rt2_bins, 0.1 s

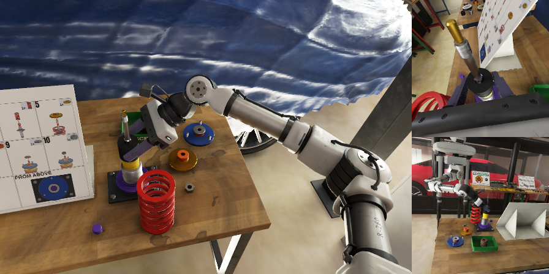R 795 125 908, 5 79 -61, 100 -5 1, 53. Camera 321 185 1446, 60 -34 -73, -40 -91 10

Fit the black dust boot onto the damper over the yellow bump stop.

0 128 128 128 128 128 128 98
